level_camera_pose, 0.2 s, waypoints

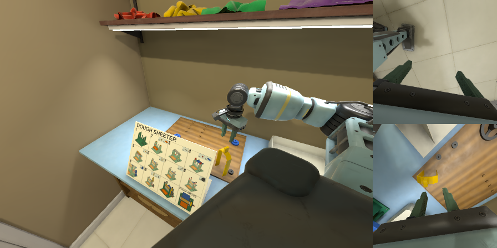R 193 392 436, 0 100 -1, -56 1 83, 38. L -256 1026 -286, 1 100 0, -83 0 -55, 110. Base. Camera 1443, 0 59 81, 100 0 0
R548598359500600499444501583038 L436757179501600500417500445110 B500500500

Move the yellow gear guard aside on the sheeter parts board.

B470473550
